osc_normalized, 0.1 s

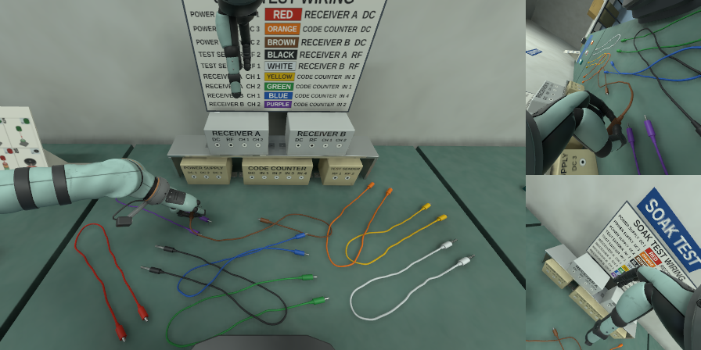R 467 37 432, 0 0 -100, 100 0 0, 81, tips 13 -10 103, 18 89 104, 3 90 105. L 446 191 71, 17 0 -99, 0 100 0, 2, tips 15 -28 90, 16 -47 92, 6 -38 52. Base. Head 0 39. Camera 153 1 553, 68 0 -73, 0 -100 0

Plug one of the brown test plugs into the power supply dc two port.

[-0.001, 0.009, 0.000, 0.000, 0.000, 0.000, -1.00, 0.000, 0.000, 0.000, 0.000, 0.000, 0.000, 0.000, 0.000, 0.000, -0.001, 0.006, -0.001, 0.000, 0.000, 0.000, 1.00, 0.000, 0.000, 0.000, 0.000, 0.000, 0.000, 0.000, 0.000, 0.000, 0.000, 0.000, 0.000, 0.000, 0.000]
